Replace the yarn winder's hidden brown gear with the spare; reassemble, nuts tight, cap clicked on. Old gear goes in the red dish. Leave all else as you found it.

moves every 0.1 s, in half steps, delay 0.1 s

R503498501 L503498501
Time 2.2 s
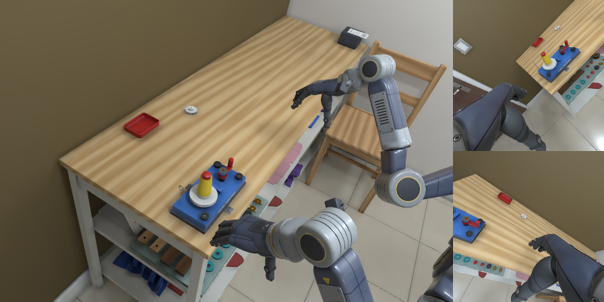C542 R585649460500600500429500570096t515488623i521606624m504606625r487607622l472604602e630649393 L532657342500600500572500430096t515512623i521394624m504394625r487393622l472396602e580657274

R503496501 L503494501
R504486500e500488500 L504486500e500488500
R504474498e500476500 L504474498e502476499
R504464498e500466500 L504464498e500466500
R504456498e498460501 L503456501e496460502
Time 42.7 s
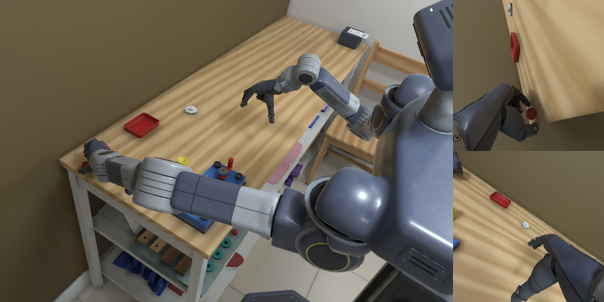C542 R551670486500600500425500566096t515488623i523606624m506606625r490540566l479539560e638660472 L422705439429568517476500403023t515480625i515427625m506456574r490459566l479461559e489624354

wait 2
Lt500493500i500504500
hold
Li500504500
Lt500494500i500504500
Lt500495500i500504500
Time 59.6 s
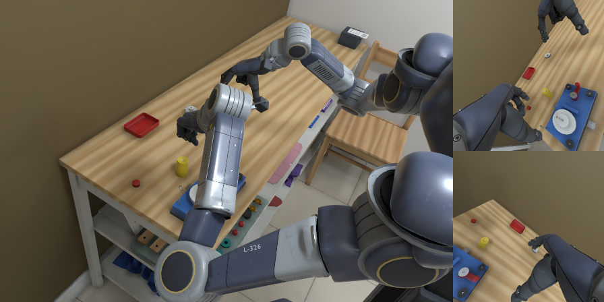C542 R530642462500600500414500552096t515488623i523606624m506606625r490540566l479539560e618633465 L504648409500600500547500412075t515504625i520401626m505426621r490459566l479461559e505632316

Li502496499m501479501
Lm500492500
hold
hold
hold
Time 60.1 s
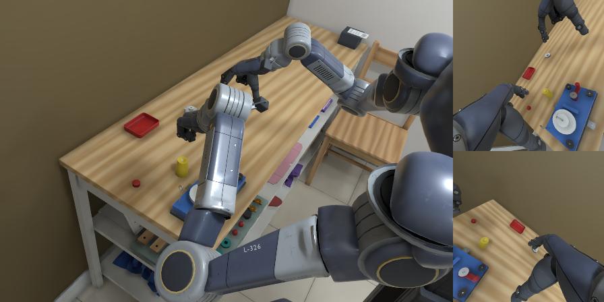C542 R530642462500600500414500552096t515488623i523606624m506606625r490540566l479539560e618633465 L504648409500600500547500412096t515512623i523394624m506394626r490459566l479461559e505632316

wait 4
L506522499t500487502i500506501m500507500
L512548502t500482502i500512501m500512500
L516570502i500513501
L519584503t499488500i500511500m500511500
L519592503t499490500i500511500m500511500e538540482
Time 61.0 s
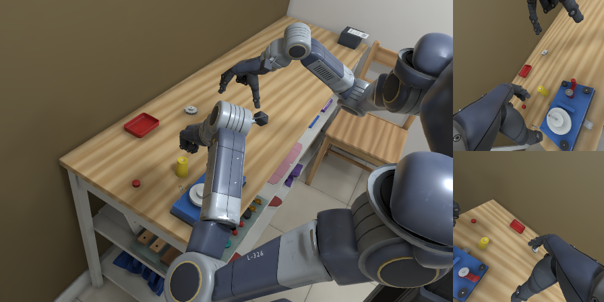C542 R530642462500600500414500552096t515488623i523606624m506606625r490540566l479539560e618633465 L507662410500600500547500412071t515494625i523409626m506406626r490459566l479461559e511640314

L520594502t500494500i500511500m500512500e536536482
L519590503t500497500i500499500m500500499e536532487
L517580504t501492499i500499500m500500499r500500499l500500499e533528490
L512564502t500501500i501500500m500501500r500501500l500500501e525520493
L504546498t500497500i500506500m500506500r500500499l500500499
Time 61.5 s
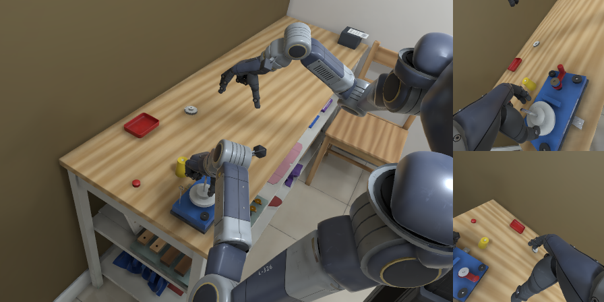C542 R530642462500600500414500552096t515488623i523606624m506606625r490540566l479539560e618633465 L512686411500600500547500412055t515484624i523415626m506414625r490460566l479461559e520648310

L501522497t500502500i500502500m500503500r500500501l500500501
hold
Lt500494500i500502500m500503500r500500499l501500500
Lt500501500m500503500r500500499l501500500
Lt500497500
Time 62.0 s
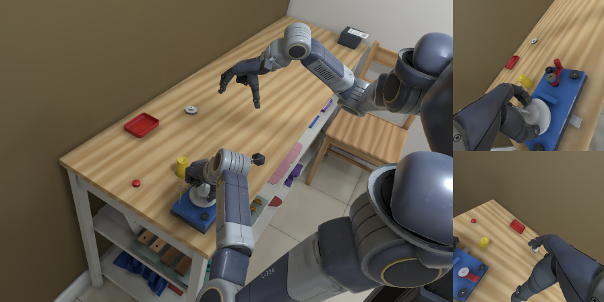C542 R530642462500600500414500552096t515488623i523606624m506606625r490540566l479539560e618633465 L512689411500600500547500412048t515483625i524419626m506420625r490460565l479461559e522649310

Lt500496500i500505500m500505500r500500501
Lt500496500i500505500
Lt500496500i500505500m500505500
Lt500496500i500506500m500505500
L501500497i500506500
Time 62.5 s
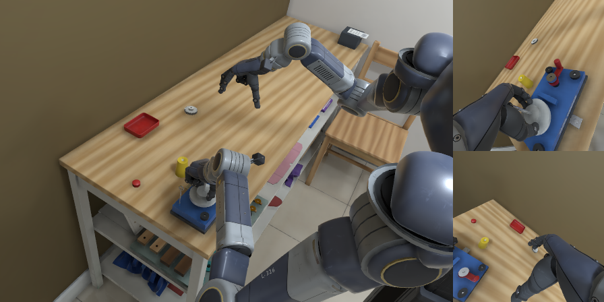C542 R530642462500600500414500552096t515488623i523606624m506606625r490540566l479539560e618633465 L512689411500600500547500412038t515479625i524426626m506426625r490460566l479461559e522649310

Lt500496500i500506500m501504500
Lt500498499i500503499m500501500
Lt500490498i499505499m500504499r500500498l500500499
Lt501481495i499509497m500507497r500500497l500500497
L501496497t502478494i499511497m500509497
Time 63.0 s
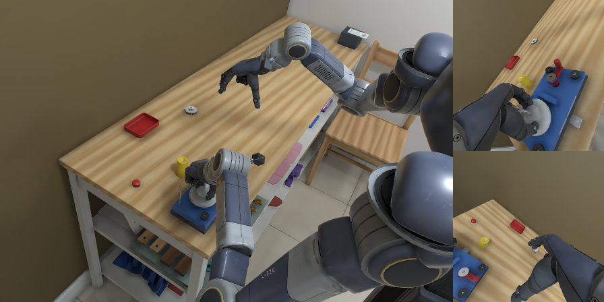C542 R530642462500600500414500552096t515488623i523606624m506606625r490540566l479539560e618633465 L512689411500600500547500412034t515477624i524429626m506428625r490460565l479461558e522649310

L501478497m500509497r500500497l501500497
L499456498i498511497m500510497r500500497
L501446497l501499498
L501442497r500500497l500500498
L501440497e473478514
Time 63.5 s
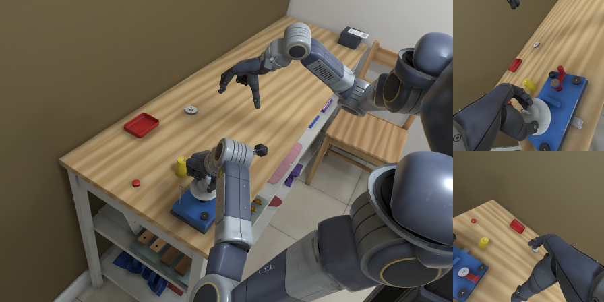C542 R530642462500600500414500552096t515488623i523606624m506606625r490540566l479539560e618633465 L512678411500600500547500412032t516477624i524429625m506429625r490460561l479460555e518646311

L501442497t501479494i499511498r500499497l500500498e471474514
L498442501
L493444503
L471458514r500499498l500499499
L451476527
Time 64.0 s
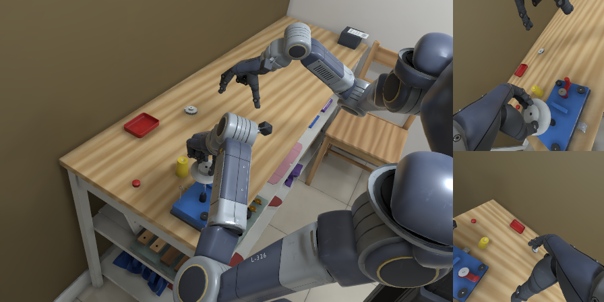C542 R530642462500600500414500552096t515488623i523606624m506606625r490540566l479539560e618633465 L509663413500600500547500412032t516476624i524430625m507429625r490459558l479460552e511639316

L437500536
L431526538m499509497r499499499l500499499
L438552533e494490518
L448572526
L456582523
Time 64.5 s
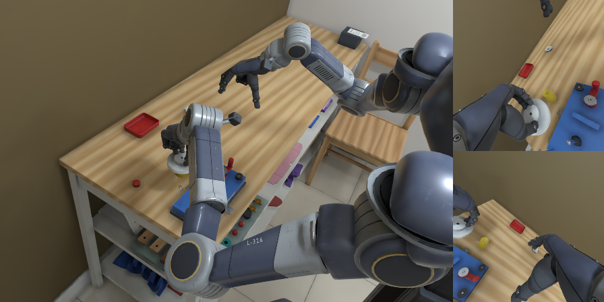C542 R530642462500600500414500552096t515488623i523606624m506606625r490540566l479539560e618633465 L491673423501600499547499412032t516476624i524430625m506429625r490458556l478458551e509635322

L459584522
L461582521
L462578518
L469566513
L480554509
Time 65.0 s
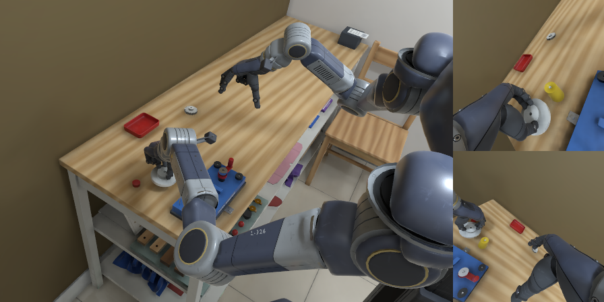C542 R530642462500600500414500552096t515488623i523606624m506606625r490540566l479539560e618633465 L481694429501600499547499412032t516476624i524430625m506429625r490458556l478458551e512637330

L493542503
L499532498
L501516497e500498504
hold
hold
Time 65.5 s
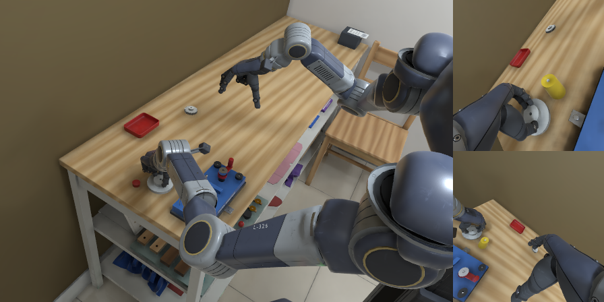C542 R530642462500600500414500552096t515488623i523606624m506606625r490540566l479539560e618633465 L479702430500600500547500412032t515476624i524430625m506429625r490458556l478458551e513637332

Lt501484496i499508498m500507498r500499500
Lt500495499i500503499m500502499
Lt500501500i500499500m500499500r500501500
Lt500502500i500498500m500498500r500501500
Lt500503500i500497500m500497500
Lt500504500i500496500m500496500
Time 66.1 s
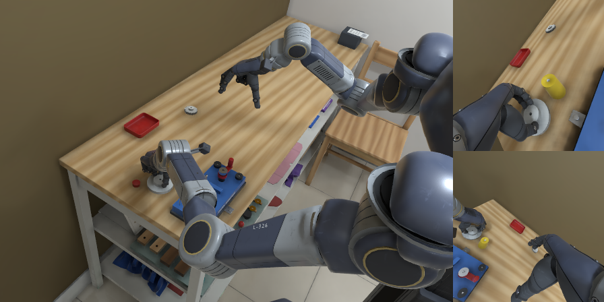C542 R530642462500600500414500552096t515488623i523606624m506606625r490540566l479539560e618633465 L479702430500600500547500412037t515479624i524427625m506427625r490458556l478458551e513637332

Lt500505500i500495500m500496500r500500503l500502504
Lr500501504l500501503
Li499498500r500501507l501502506
hold
L503494497m501500500r500500504l500500503
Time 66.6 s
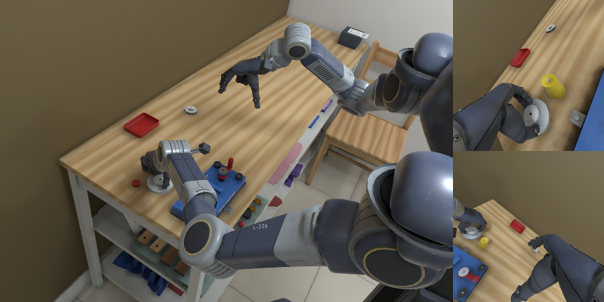C542 R530642462500600500414500552096t515488623i523606624m506606625r490540566l479539560e618633465 L479702430500600500547500412046t515484624i524422625m506422625r490459562l478461556e513637332

L504476494500498500500r500500502l500500502
L507452491500496500500r500500502
L517432480500488500500
L528420469500482500500l501500501
L534416464500480500500e493500468
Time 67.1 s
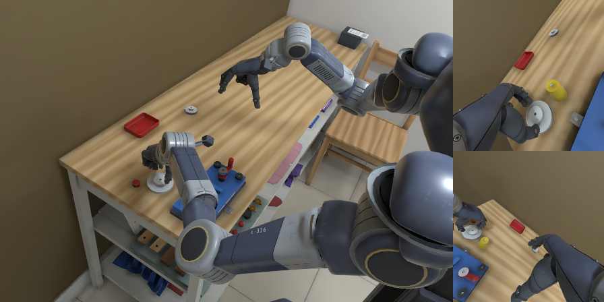C542 R530642462500600500414500552096t515488623i523606624m506606625r490540566l479539560e618633465 L482690427500600500553500415047t515484624i523422625m507422625r490459565l478461559e512638326

L536416463500478500500e492496477
L539426459499476498500
L542442456499472498500
L547468452498470501500
L552490448497468499500
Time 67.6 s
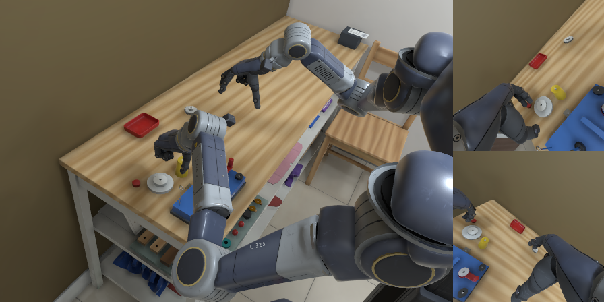C542 R530642462500600500414500552096t515488623i523606624m506606625r490540566l479539560e618633465 L492670416500600501572501430047t515484624i523422625m507422625r490459566l479461559e513640320

L555498446499466498500
L555502446498466501500e526526489
L553506447497466499500e525524492
L550514448497468499500e531526491
L541548459498474501500e540532483
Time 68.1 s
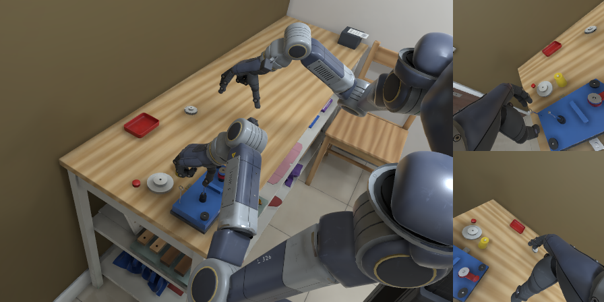C542 R530642462500600500414500552096t515488623i523606624m506606625r490540566l479539560e618633465 L506671402500600501590500457047t515484624i523422625m507422625r490459566l479461559e521648316

L531580470500482500500e547534473
L523586477499486498500
L518576481499490498500
L512560488498494501500
L504544494
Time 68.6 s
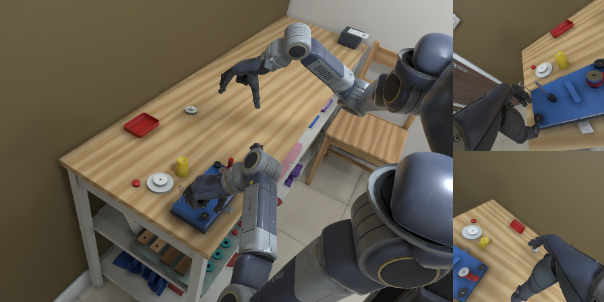C542 R530642462500600500414500552096t515488623i523606624m506606625r490540566l479539560e618633465 L513690395500600500596500471047t515484624i523422625m507422625r490459566l479461559e533656310

L501524497500500500500
hold
hold
hold
L526500515t500495500i500505500m500504500
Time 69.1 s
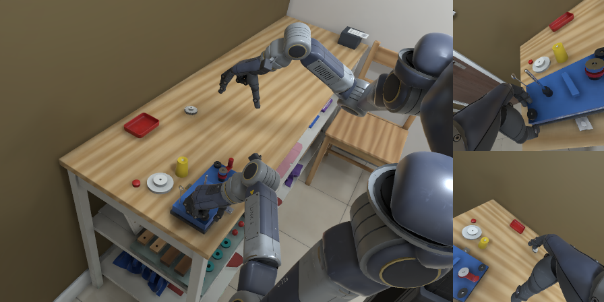C542 R530642462500600500414500552096t515488623i523606624m506606625r490540566l479539560e618633465 L513695395500600500596500471047t515484624i523422625m507422625r490459566l479461559e535657309

L544500527
L524500501i500505500m500504500e502500504
L497500462t500496500i500505500m499500500e517506462
L488500440i500505500m499501500e531512445
L486500441t500497500i501500500m499502499e532510447
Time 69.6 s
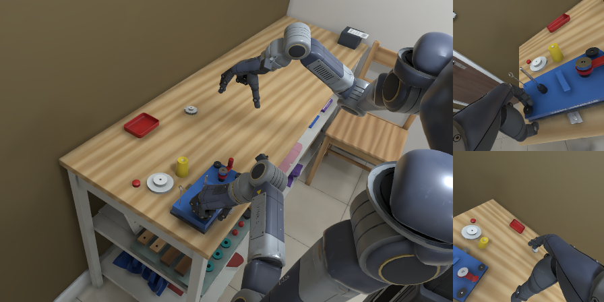C542 R530643463500600500415500552096t515488623i523606624m506606625r490540566l479539560e618633465 L517695393500600501596501470041t515478624i526422626m506422626r490459566l479461559e538658306

L461502469t500501500i498506499e503498477
L441500505t500496499i498508498m500502499l500500499e469488509
L464498533t501488497i498508498m500507498r500500497l500500497e458486533
L499498548t501480495i499510498m499510498e465486545
L514498553t500501501i500501501m500503501r500500501l500500501e470486552
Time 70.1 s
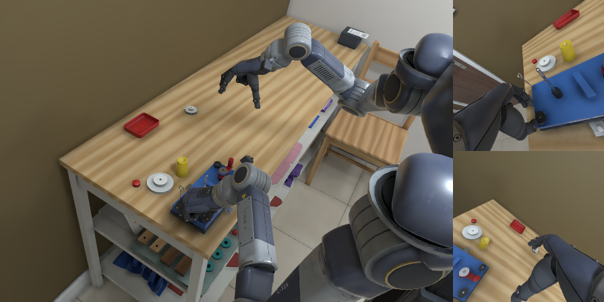C542 R530642462500600500414500552096t515488623i523606624m506606625r490540566l479539560e617633465 L509695394500600499596499471025t508471622i523434624m506429623r490459563l479461557e532655309

L521500554m500502502e476486551
L548500532t514502503i500498501m500499501e501500528
L572502500t517499503i500499500m500502500e525514498
L543506469t511500501m500502500
L502500449t503502500
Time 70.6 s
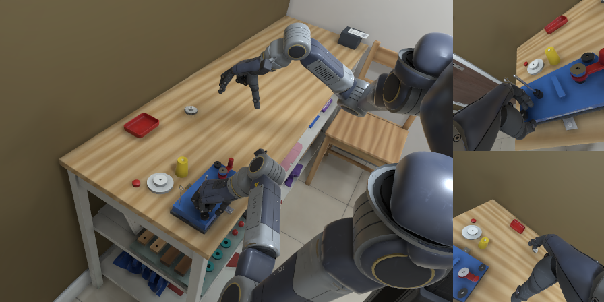C542 R530643463500600500415500552096t515488623i523606624m506606625r490540566l479539560e618633465 L519695399500600500596500470028t513473624i523433625m507427626r490459566l478461559e534656313

L488502436
L485502435m498512497e531508445
L463502464m499512497
L443500505i498510499m500503500
L465500535i500503500m500499501
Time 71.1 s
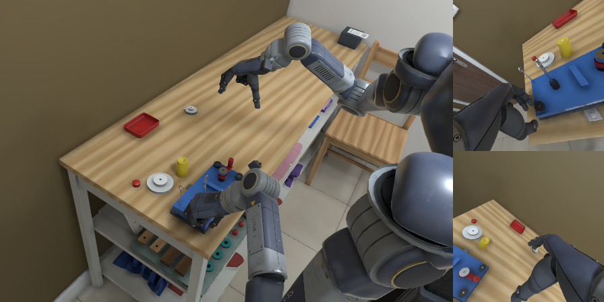C542 R530642462500600500414500552096t515488623i523606624m506606625r490540566l479539560e618633465 L509695389500600500596500471027t515475624i523432625m506435624r490459566l478461559e536657304

L500500550m500497501
L514498553i500499500
L522498552t509497501i500499500e471484549
L545498529t516491501
L560500492t512489500
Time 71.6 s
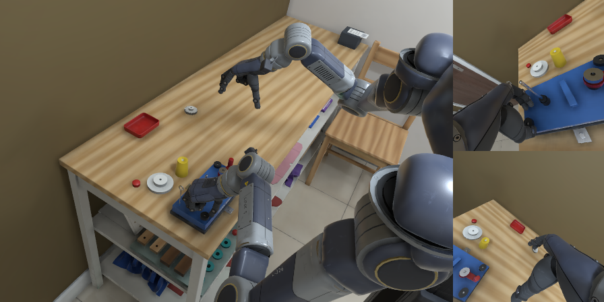C542 R530642462500600500414500552096t515488623i523606624m506606625r490540566l479539560e618633465 L514695401500600499596500471030t514477624i523432625m506432625r490459566l478461559e530654316

L538500462t502497500
L501500445t498500500e530516448
L485502435t497502500e530512444
L487502438m498512497e530508448
L464502467i498509499m499510497
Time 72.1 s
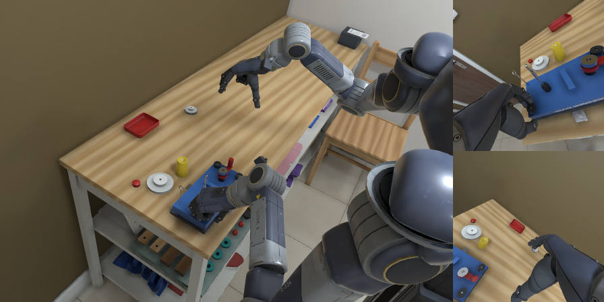C542 R530642463500600500414500552096t515488623i523606624m506606625r490540566l479539560e617633465 L515695390500600500596500471033t515475624i525423626m506431626r490459566l478461559e539658303

L443502505i498511498m500502499
L462500534i499504499
L499498548i500499500m500498501
L514498553
L521498554e472484551
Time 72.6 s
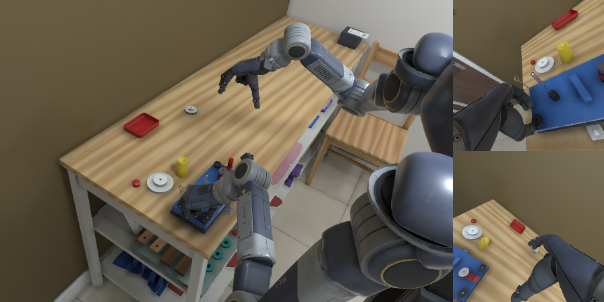C542 R530642462500600500414500552096t515488623i523606624m506606625r490540566l479539560e617633465 L509695397500600499596499471036t502483624i523432625m506432625r490459566l478461559e532655312

L545496529t513490500e494496527
L561498491t510488499e520512496
L538500462t503497500e532518467
L501500445t500501500e531516450
L485502435e534512442
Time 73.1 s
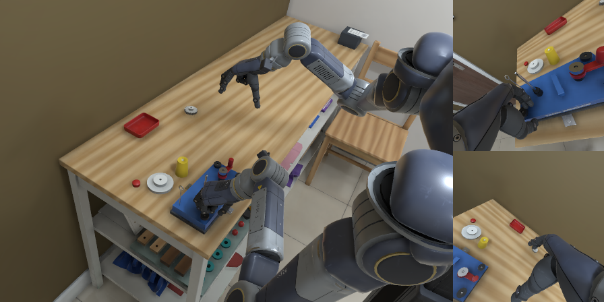C542 R531643463500600500415500552096t515488623i523606624m506606625r490540566l479539560e618633465 L518695396499600500595501470032t517473624i524432625m509422627r490459566l478461559e535657309

L485502439t498501500m498512497e532510447
L464502467i498509499m499510497e501500478
L443502505i498511499m500502500e467488510
L462500534i499504499m500499500e458484533
L499500548i499500500m500498501e466486547
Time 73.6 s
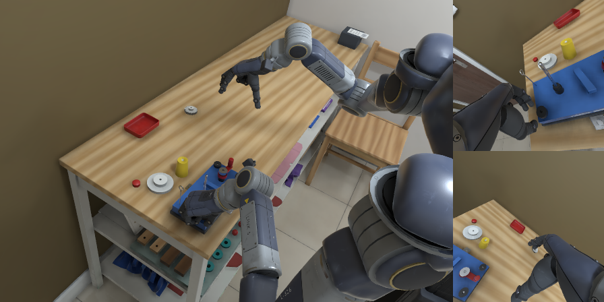C542 R530642462500600500414500552096t515488623i523606624m506606625r490540566l479539560e618633465 L508695392500600500596500471026t515475624i523434625m506433625r490459566l478461559e534656306

L514498553i500498500e472486551
L517498549t509498501e478486546
L520498511t516492501e503502507
L520500465t513487499e529516466
L515500463t506492499
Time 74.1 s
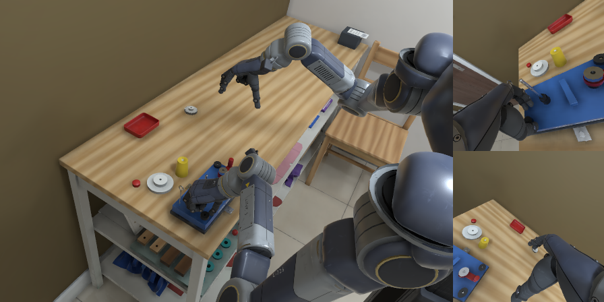C542 R530643463500600500415500552096t515488623i523606624m506606625r490540566l479539560e618633465 L513695397500600499596500471028t517475624i523432625m506432625r490459566l478461559e533656311

L506498482t501497500
Lt497501500
Lt496503500
hold
hold
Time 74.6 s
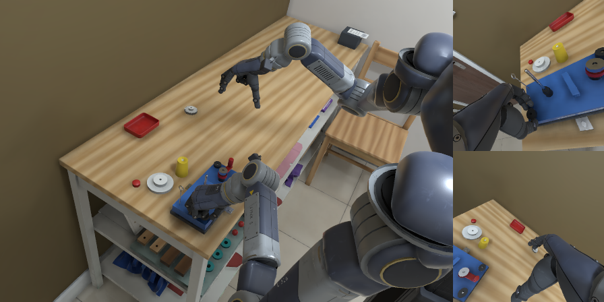C542 R530642462500600500414500552096t515488623i523606624m506606625r490540566l479539560e618633465 L513695395500600500596500471027t516474624i523432625m506432625r490459566l478461559e534656309

L526498515t499501500
L546498526
L528500499
L501502462m500507498
L490502441m499510497e531512445
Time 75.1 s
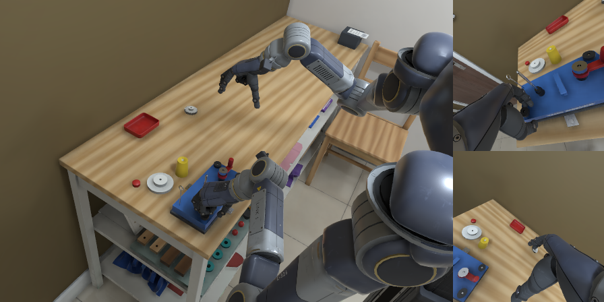C542 R530643463500600500415500552096t515488623i523606624m506606625r490540566l479539560e618633465 L517695396499600500596501471033t515475624i524431625m507422627r490459566l478461559e537657309

L490502441m499513497e528508449
L464502467i498509499m500510497e501498476
L443502505i498511499m500501500e467488510
L462500534m500497501e458486533
L499498548i500501500e465486545
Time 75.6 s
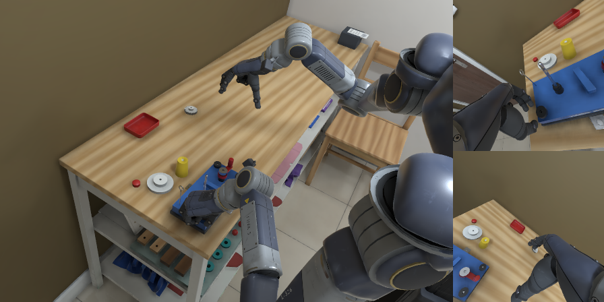C542 R530642462500600500414500552096t515488623i523606624m506606625r490540566l479539560e618633465 L508695392500600500596500471027t515475624i523434625m506434625r490459566l478461559e534656306

L514498553i500498500e470486552
L517498549t508497500e477488547
L519498509t513489501e502502506
L520502461t507490499e532516463
L516502461t502498500
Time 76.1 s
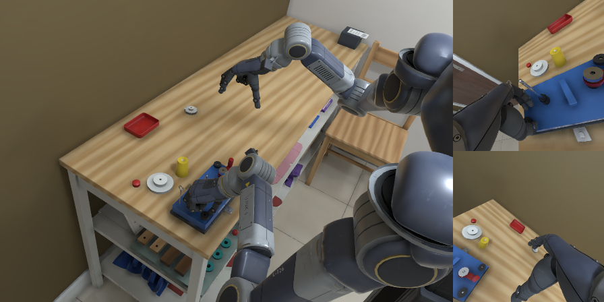C542 R530643463500600500415500552096t515488623i523606624m506606625r490540566l479539560e618633465 L513695397500600499596500471027t516474624i523432625m506432625r490459566l478461559e533656311

hold
Lt498502500
hold
hold
L501498497
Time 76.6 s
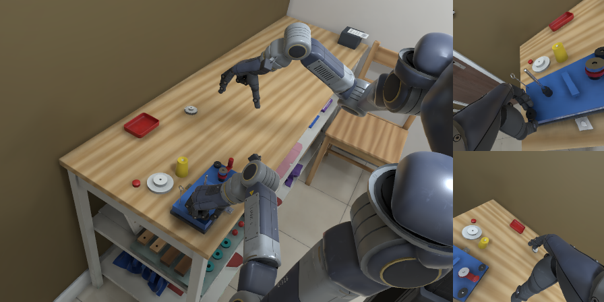C542 R530642462500600500414500552096t515488623i523606624m506606625r490540566l479539560e618633465 L513696395500600500596500471028t515475624i523432625m506432625r490459566l478461559e535656309

Lt500496500i500504500m500505500
hold
Li500504500m500505500
Lt499497500i500505500m500505500
Lt499501500m500500499
Li500503500m500499500
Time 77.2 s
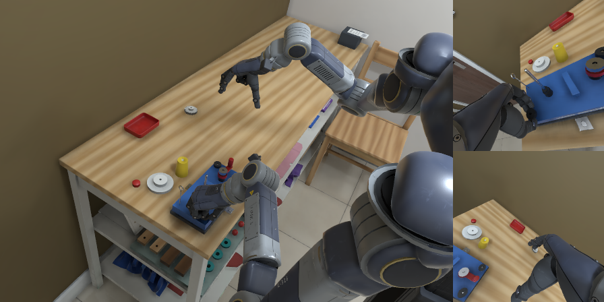C542 R530642462500600500414500552096t515488623i523606624m506606625r490540566l479539560e618633465 L513695395500600500596500471020t515472624i524437626m506437625r490459566l478461559e535656309

Lt501492498i500503499m500505498r500500499
Lt501484495i499507497m499509497r500500497l501500497
L501500497500484500500t501489497i499505498m500506498
L501498497500454500500t501488497i499506498m500507498r500500497
L502498499501442502500t501487496i499507498m500508497r500500497l501500498
L502496499501450502500t503485496l501500498
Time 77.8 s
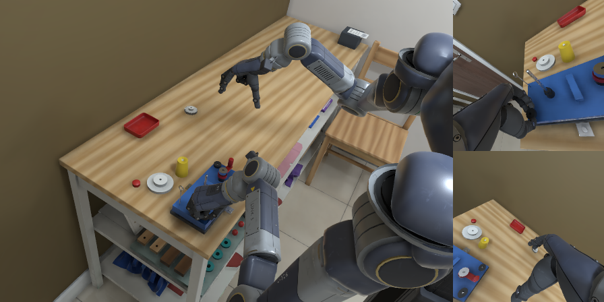C542 R530642462500600500415500552096t515488623i523606624m506606625r490540566l479539560e618633465 L513695395500600500600500493017t513469623i524438625m507438625r490459562l479461556e535656317

L501494497500462500500t505483495i498508497m499510496r500500497l500500498
L500492496500466500500t508481494i498509497m499511495l500500498
L500486496500472500500t509479493i498510496m499513494r500499497l500500498e488488529
L501480497500484500500m499511495l500499498e487490521
L500472500500492500500i498512496m500508497r500499498e488492514
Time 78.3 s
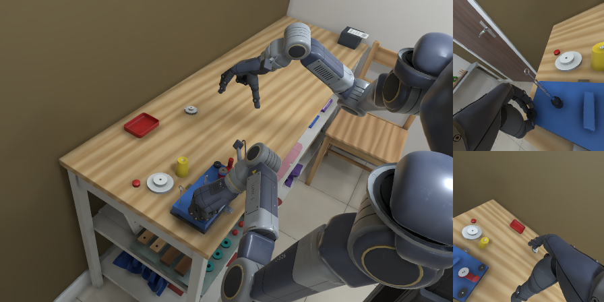C542 R530642462500600500414500552096t515488623i523606624m506606625r490540566l479539560e618633465 L513693395500600500597500526015t515469624i524438625m506441624r490459558l479461553e533654325

L497456499500498500500m500506497r500499498l500499499e486490513
L488438503500506500500e477484512
L473424509500512500500e465476515
L459424515499518498500t502479492i497514495r499499499l500499499
L446434521499524498500
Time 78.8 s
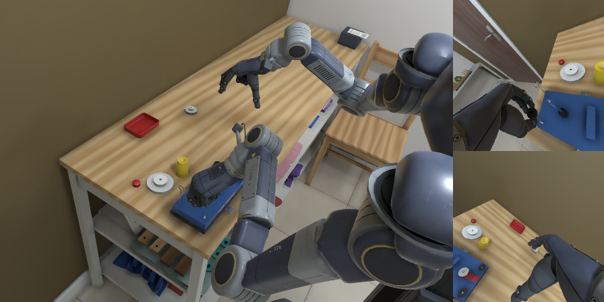C542 R530642462500600500414500552096t515488623i523606624m506606625r490540566l479539560e618633465 L509678397500600500598500521015t517469624i525437625m506441624r490458556l478459552e525649329

L435456526500530500500
L426482530500534500500
L419498530502536499500
L417504531503538501500e468476485
L431530527501532502500t501480493e478484485
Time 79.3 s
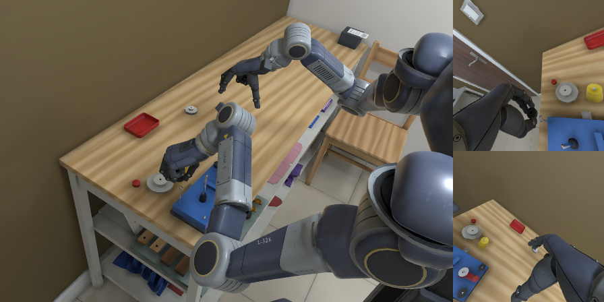C542 R530642462500600500414500552096t515488623i523606624m506606625r490540566l479539560e618633465 L489670406501600499600499491015t516468623i524437625m506441624r490457556l478458551e516641327

L453570518501522502500e501504487
L472596510503514501500e514516487
L481604506502510499500e517518493
L484594504502508499500e514514498
L490578502503506501500
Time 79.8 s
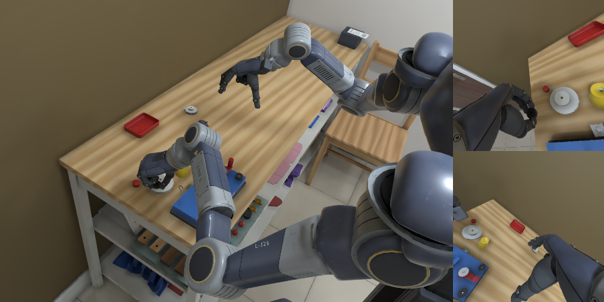C542 R530642462500600500414500552096t515488623i523606624m506606625r490540566l479539560e618633465 L478692410501600499596499473015t515468623i524437625m506440624r490457556l478458551e518644325

L494560501501504502500
L500546500
L501528497
L503512497
hold
